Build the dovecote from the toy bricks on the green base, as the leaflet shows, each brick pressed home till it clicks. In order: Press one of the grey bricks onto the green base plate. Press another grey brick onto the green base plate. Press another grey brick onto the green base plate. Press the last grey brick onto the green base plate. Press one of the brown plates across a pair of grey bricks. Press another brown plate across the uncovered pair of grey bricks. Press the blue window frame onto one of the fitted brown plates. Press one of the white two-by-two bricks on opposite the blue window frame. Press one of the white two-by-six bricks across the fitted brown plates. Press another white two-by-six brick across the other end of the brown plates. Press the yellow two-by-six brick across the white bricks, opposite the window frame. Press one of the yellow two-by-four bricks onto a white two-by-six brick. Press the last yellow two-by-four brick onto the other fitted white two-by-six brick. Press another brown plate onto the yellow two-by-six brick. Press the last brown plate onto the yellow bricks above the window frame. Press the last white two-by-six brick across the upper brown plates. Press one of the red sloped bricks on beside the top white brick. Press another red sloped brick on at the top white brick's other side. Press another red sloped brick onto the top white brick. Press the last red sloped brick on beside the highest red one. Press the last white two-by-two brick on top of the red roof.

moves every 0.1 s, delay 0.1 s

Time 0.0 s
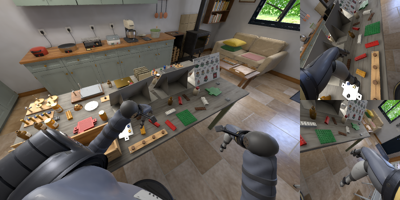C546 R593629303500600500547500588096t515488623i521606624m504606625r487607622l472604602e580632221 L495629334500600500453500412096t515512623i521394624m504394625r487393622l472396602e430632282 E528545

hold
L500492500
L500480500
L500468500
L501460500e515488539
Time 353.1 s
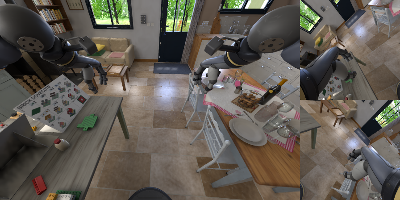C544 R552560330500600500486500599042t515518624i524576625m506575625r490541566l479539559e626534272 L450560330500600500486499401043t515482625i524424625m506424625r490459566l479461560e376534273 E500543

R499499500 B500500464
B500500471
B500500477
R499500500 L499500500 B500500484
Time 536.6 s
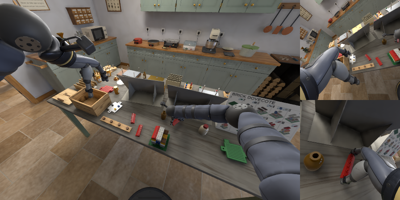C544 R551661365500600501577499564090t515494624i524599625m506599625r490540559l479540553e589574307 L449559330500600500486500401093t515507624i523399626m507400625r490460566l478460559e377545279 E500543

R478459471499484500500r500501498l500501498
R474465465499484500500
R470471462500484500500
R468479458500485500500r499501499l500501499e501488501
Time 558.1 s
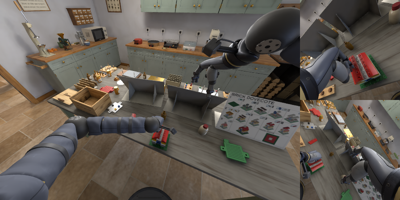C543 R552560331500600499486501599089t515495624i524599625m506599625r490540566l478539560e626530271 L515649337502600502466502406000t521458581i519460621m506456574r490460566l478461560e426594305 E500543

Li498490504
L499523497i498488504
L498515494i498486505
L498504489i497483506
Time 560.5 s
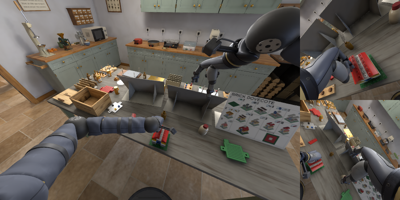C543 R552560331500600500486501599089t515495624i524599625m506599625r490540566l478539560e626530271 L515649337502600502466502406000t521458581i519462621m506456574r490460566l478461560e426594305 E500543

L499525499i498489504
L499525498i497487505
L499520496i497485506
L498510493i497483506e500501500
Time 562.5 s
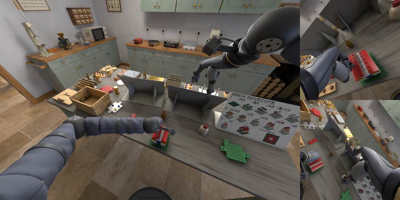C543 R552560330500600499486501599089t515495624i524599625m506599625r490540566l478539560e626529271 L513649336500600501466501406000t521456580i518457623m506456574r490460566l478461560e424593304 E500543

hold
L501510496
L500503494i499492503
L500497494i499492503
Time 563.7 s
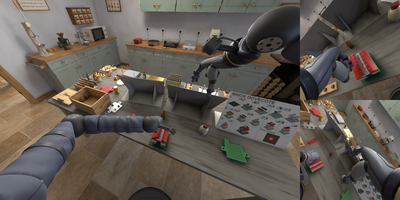C544 R551560330500600499486501599089t515495624i524599625m506599625r490540566l478539560e625529270 L512646334499600500466500406000t521456580i517452625m506456574r490460566l478461560e423591304 E500543

L500510503
L500511502
L501510501
L502512501
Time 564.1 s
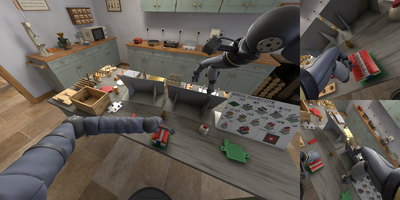C544 R552560330500600499486501599089t515495624i524599625m506599625r490540566l478539560e626529270 L513649336501600501466501406000t521456580i518455624m506456574r490460566l478461560e424593304 E500543

L502515501
L502518500
L502521499
L503524498i499493503
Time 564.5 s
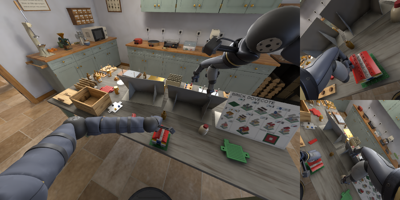C543 R552560330501600499486501599089t515495624i524599625m506599625r490540566l478539560e626529271 L513650338501600502466502406000t521456580i519461621m506456574r490460566l478461560e425594304 E500543

L503525496
L503518498i498490504
Li499496501
Li500499500
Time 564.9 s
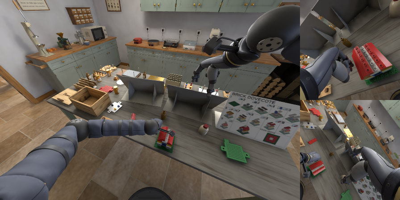C544 R551560330500600499486501599089t515495624i524599625m506599625r490540566l478539560e625529270 L513656336500600500466500406000t521456580i517452625m506456574r490460566l478461560e425596302 E500543

hold
hold
Li500498501
hold
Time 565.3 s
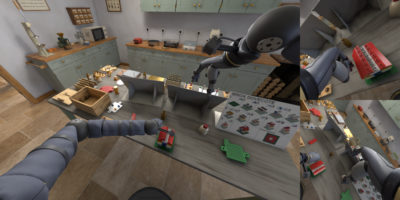C544 R552560330500600499486501599089t515495624i524599625m506599625r490540566l478539560e625529270 L513656337500600500466500406000t521456580i518454624m506456574r490460566l478461560e425596302 E500543

L500498499
L498490497i499499500e497493503
L497481495e495489504
L497478495e495489504
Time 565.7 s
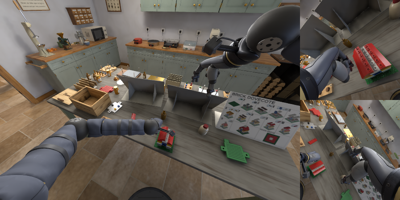C544 R551560330500600499486501599089t515495624i524599625m506599625r490540566l478539560e625529270 L513653336500600500466500406000t521456580i517454624m506456574r490460566l478461560e425595303 E500543

L498479497
L499486499i500498501
L500495499
hold
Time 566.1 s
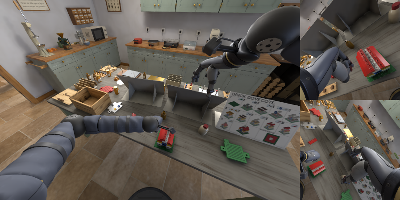C544 R551560330500600499486501599089t515495624i524599625m506599625r490540566l478539560e625529270 L512646335500600500466500406000t521456580i518453624m506456574r490460566l478461560e423591304 E500543

hold
L504497499
L509493497
L515494496
L518498495
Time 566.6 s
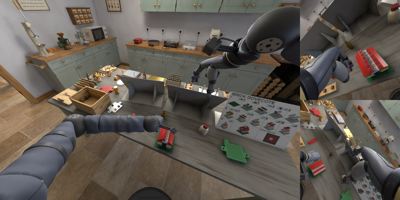C544 R552560330500600499486501599089t515495624i524599625m506599625r490540566l478539560e625529270 L515645334500600500466500406000t521456580i518453624m506456574r490460566l478461560e426591305 E500543

L520501495
L519502495
L513506496
L507510497
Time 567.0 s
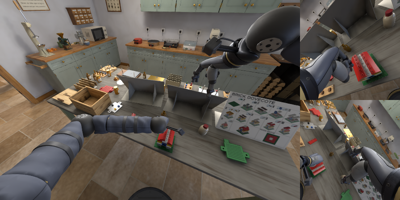C544 R551560330500600499486501599089t515495624i524599625m506599625r490540566l478539560e625529270 L522645332500600500466500406000t521456580i518453624m506456574r490460566l478461560e432593306 E500543

L502511499e504502499
L500510501
L499511502
L499514501i499497501
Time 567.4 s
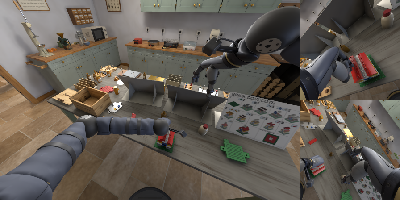C543 R552560330500600499486501599089t515495624i524599625m506599625r490540566l478539560e626530271 L524648333501600501466501406000t521456580i518456623m506456574r490460566l478461560e435594306 E500543

L499518501
L499521501
L498524501i498490503
L498527500
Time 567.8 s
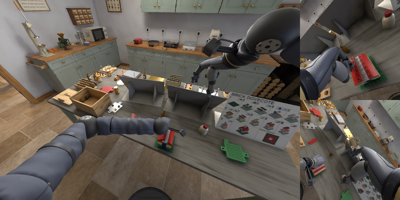C543 R552560331500600499486501599089t515495624i524599625m506599625r490540566l478539560e626530271 L525649335502600502466502406000t521457580i519462621m506456574r490460566l478461560e435595306 E500543

Li497485505
L498525497i496482507
L498517495i496480507
L497508492
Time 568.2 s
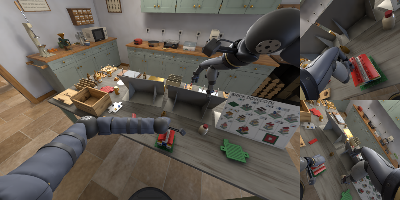C543 R552560331501600500486500599089t515495624i524599625m506599625r490540566l478539560e626530272 L525649336502600501466502406000t521457581i519463620m506456574r490460566l478461560e435595307 E500543

L497499492i496480506
L498493495i497482505e500494503
L498492499i497486503
L499495499i500501500
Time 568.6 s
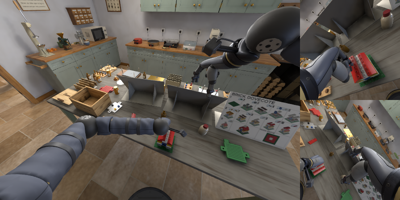C544 R551560330500600499486501599089t515495624i524599625m506599625r490540566l478539560e625529270 L524646332500600500466500406000t521456580i516445626m506456574r490460566l478461560e434593306 E500543

Li501506498
Li501507498
L500498500
L500488500
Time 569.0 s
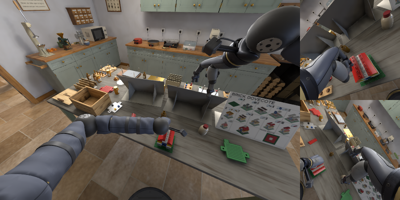C544 R551560330500600499486501599089t515495624i524599625m506599625r490540566l478539560e625529270 L524646331500600500466500406000t521456580i517453624m506456574r490460566l478461560e434593306 E500543

L500478500
L500474500
L500477500
L500486500
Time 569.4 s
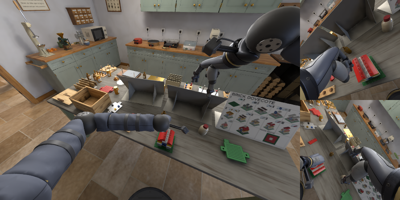C544 R551560330500600499486501599089t515495624i524599625m506599625r490540566l478539560e625529270 L524637331500600500466500406000t521456580i517453624m506456574r490460566l478461560e434589308 E500543

hold
hold
L500500500
hold
Lt500500507i499490503m500500504
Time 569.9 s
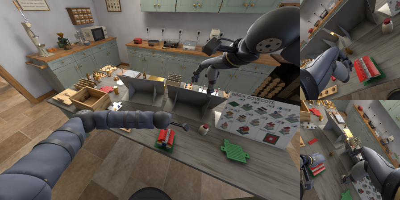C544 R551560330500600499486501599089t515495624i524599625m506599625r490540566l478539560e625529270 L524634331500600500466500406000t521456580i517453624m506456574r490460566l478461560e434588308 E500543

Lt498508528i499472505m499495522
Lt496531543i502459504m499472544
Lt495549535i504454498m500449544l501500500
Lt496547515i505468496m501449526
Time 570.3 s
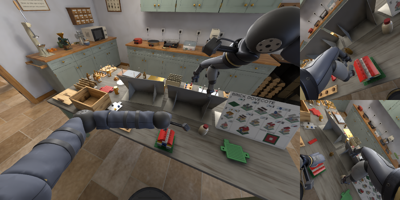C544 R551560330500600499486501599089t515495624i524599625m506599625r490540566l478539560e625529270 L524634331500600500466500406046t517483624i519414629m505431619r490460566l478461560e434588308 E500543

Li504482496m501468508
Lt499512497i504492498m501483500
hold
hold
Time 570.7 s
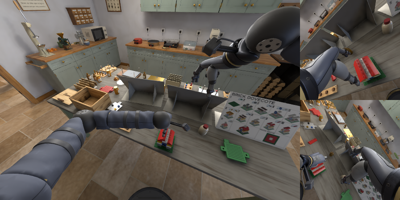C544 R551560330500600499486501599089t515495624i524599625m506599625r490540566l478539560e625529270 L524634331500600500466500406096t515512623i524395625m506396626r490460566l478461560e434588308 E500543

L501509499
L502518498m500499500e502506498
L501521498
L500516499501501500500
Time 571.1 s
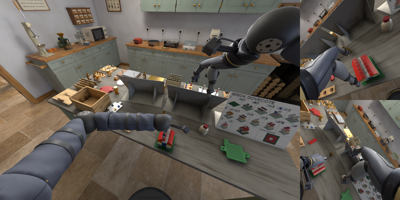C544 R552560330500600499486501599089t515495624i524599625m506599625r490540566l478539560e625529270 L524640331500600500466500406096t515513623i524394624m506394625r490460566l478461560e435590307 E500543

L500509500
L500503500500500500500
hold
hold
L500506500
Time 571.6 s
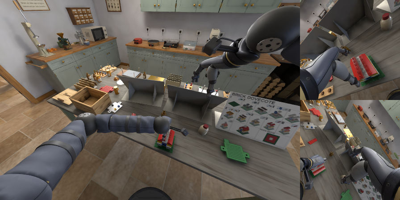C544 R551560330500600499486501599089t515495624i524599625m506599625r490540566l478539560e625529270 L524643331500600500466500406096t515513623i524394624m506394625r490460566l478461560e435592307 E500543

L499513500
L499517500
L499518500
L500516499
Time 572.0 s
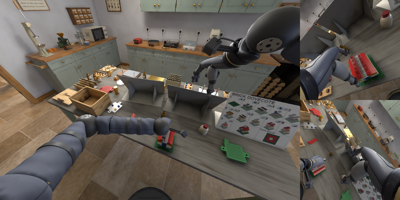C544 R551560330500600499486501599089t515495624i524599625m506599625r490540566l478539560e625529270 L524647331500600500466500406096t515513623i524394624m506394625r490460566l478461560e435594306 E500543

L500512500
L500507500
hold
hold
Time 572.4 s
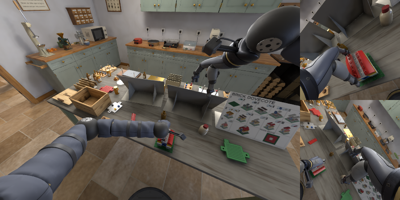C544 R551560330500600499486501599089t515495624i524599625m506599625r490540566l478539560e625529270 L524653331500600500466500406096t515513623i524394624m506394625r490460566l478461560e435597304 E500543

Lt500496501i500507501m500504500
Lt500495501i500508501m500505500
Li500507501
Li500499501m500505500
Lm500505500
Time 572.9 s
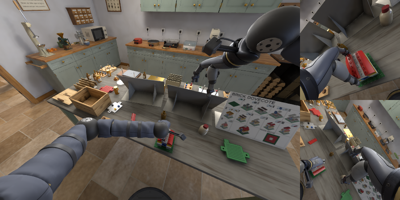C544 R551560330500600499486501599089t515495624i524599625m506599625r490540566l478539560e625529270 L524653331500600500466500406096t515510623i524400625m506398625r490460566l478461560e435597304 E500543

Lm500505500
Lt500489502i499506501m500503500r500500499l500500499
Lt501474503i499513502m500509500r500500497l501500497
Lt501460502i499519503m500516500
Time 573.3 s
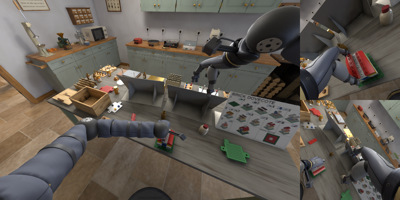C544 R551560330500600499486501599089t515495624i524599625m506599625r490540566l478539560e625529270 L524652331500600500466500406092t515507624i524400626m506401625r490460565l478461559e435597304 E500543

Lt502458500i499520502m500519499r500500497l501499497
L500500500i499521502m500520499r500500497l501500497
Ll501500498
L500500500500500500500r500500497l500500498
Ll500500498
hold
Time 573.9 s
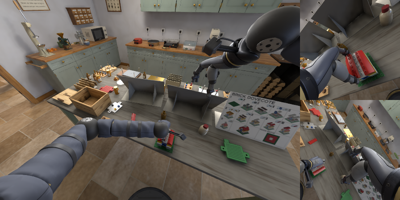C544 R551560330500600499486501599089t515495624i524599625m506599625r490540566l478539560e625529270 L524652331500600500466500406090t515506624i524400625m507400625r490460560l479461554e435597304 E500543

Lr500499497l500499498
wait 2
L500499500
L500498500r500499499l500499499
L500497500
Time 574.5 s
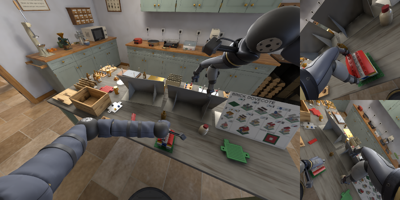C544 R551560330500600499486501599089t515495624i524599625m506599625r490540566l478539560e625529270 L524652331500600500466500406090t515506624i524400625m507400625r490459557l478460552e435597304 E500543

L500496500
L500496500t501460499m499521499r499499499
L500496500e500495503
hold
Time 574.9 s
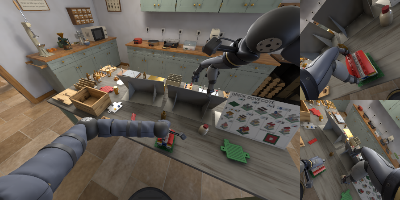C544 R551560330500600499486501599089t515495624i524599625m506599625r490540566l478539560e625529270 L524651331500600500466500406090t515506624i524400625m507400625r490458556l478459551e435596304 E500543

hold
L500498499
hold
hold
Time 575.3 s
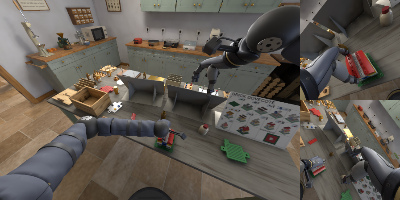C544 R551560330500600499486501599089t515495624i524599625m506599625r490540566l478539560e625529270 L524651331500600500466500406090t515505624i524400625m506400625r490457556l478459551e435595305 E500543

hold
hold
L500501500
L500502500
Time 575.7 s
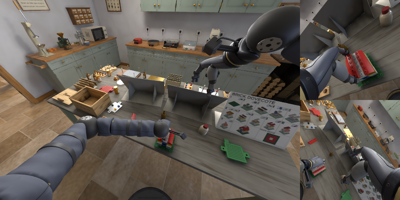C544 R551560330500600499486501599089t515495624i524599625m506599625r490540566l478539560e625529270 L524651331500600500466500406090t515505624i524400625m506400625r490457556l478459551e435595305 E500543

L500503500
L500502500
L500502499
L500502499t501471501i499516502m500516500
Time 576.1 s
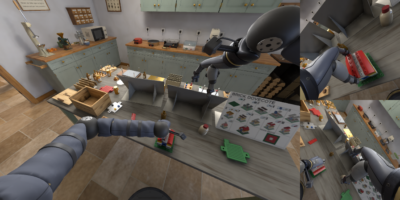C544 R551560330500600499486501599089t515495624i524599625m506599625r490540566l478539560e625529270 L524652331500600500466500406090t515505624i524400625m506400625r490457556l478459551e435595305 E500543

Lt500490501i500505501m500505500
Lt500501500i500499500m500499500
Lt500502500i500498500m500498500
Lt500502500i500497500m500497500
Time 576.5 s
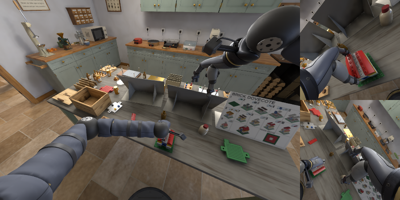C544 R551560330500600499486501599089t515495624i524599625m506599625r490540566l478539560e625529270 L524652331500600500466500406095t514509623i524398625m506399625r490457556l478459551e435596305 E500543

Lt500502500i500497499m500496500
Lt501503499i500497499m500496500r500500503l500501501
Lr500501504l501502505
Lt501501500r500502507l500501504
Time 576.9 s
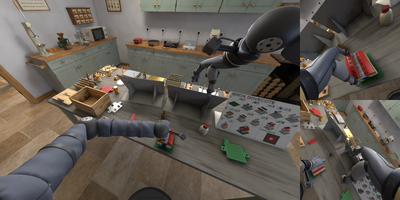C544 R551560330500600499486501599089t515495624i524599625m506599625r490540566l478539560e625529270 L524652331500600500466500406096t515511623i524396625m507394625r490458558l478460553e435596305 E500543

Lr500501504l500501503
Li500497499r500499503l500500502
Lr500500502
Lr500500502l501500502
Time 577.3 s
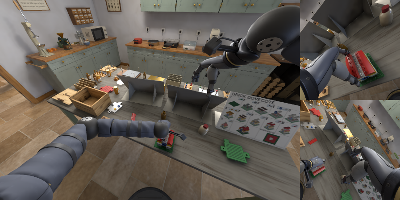C544 R551560330500600499486501599089t515495624i524599625m506599625r490540566l478539560e625529270 L524652331500600500466500406096t515512623i524394624m507394625r490459563l478460557e435596305 E500543

L500499500i500501500
Lr500500502l501500502
hold
L500499500r500501501
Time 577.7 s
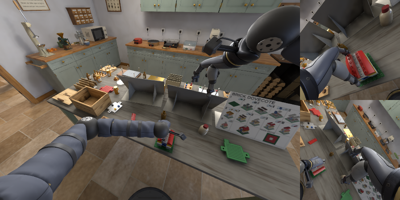C544 R551560330500600499486501599089t515495624i524599625m506599625r490540566l478539560e625529270 L524652331500600500466500406096t515512623i524395624m507394625r490459566l479461559e435596305 E500543

L498499501l500500501
L496499501t500496501i500507501m500504500
Li500509501m500505500
Lt500496501i500508501m500505500
Li500501500m500505500
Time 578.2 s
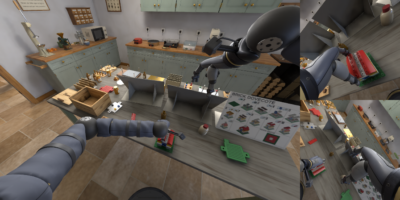C544 R551560330500600499486501599089t515495624i524599625m506599625r490540566l478539560e625529270 L523652331500600500466500406096t515510624i524400625m506398625r490460566l478461560e434596305 E500543

L500499500t500498501m500505500
Lm500501500
Lt500483503i499510501m500506500r500500499l500500499
Lt500468503i499517502m500513500r500500497l500500497
L500500500t501457501i499522502m500520499l501500497
